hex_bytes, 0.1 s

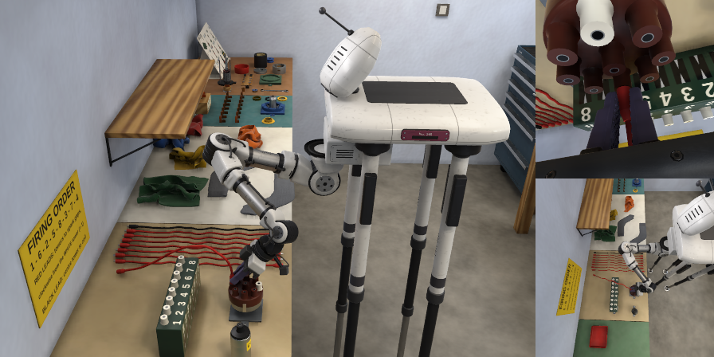R -100 1073 1304, -65 76 3, -4 0 -100, 12. Base. Camera 1202, 0 49 87, 100 0 0

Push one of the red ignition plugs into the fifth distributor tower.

800800800800800800C07800800800
